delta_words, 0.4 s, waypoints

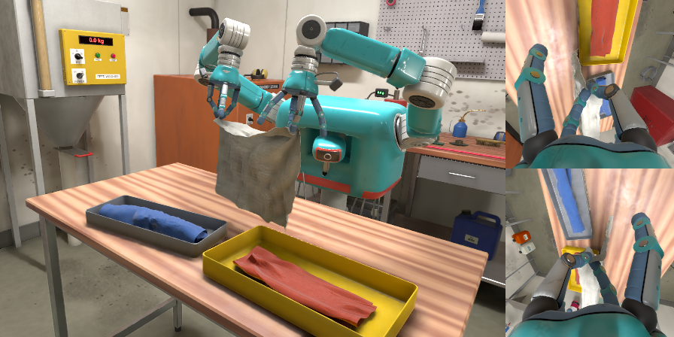R -84 143 990, -15 97 -20, 98 17 11, 0, tips 0 -3 122, 75 0 122, 0 6 123, -76 0 122. L 98 144 848, -15 97 -19, 13 -17 -98, 0, tips 0 4 123, 76 0 121, 0 -6 124, -76 0 122. Base. Camera 450, 1 28 96, 100 -4 0

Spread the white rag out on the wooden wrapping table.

Rt500522483i500500500m500468472r500500500 Lt500477482i500500500m500535470r500500500 B500500500
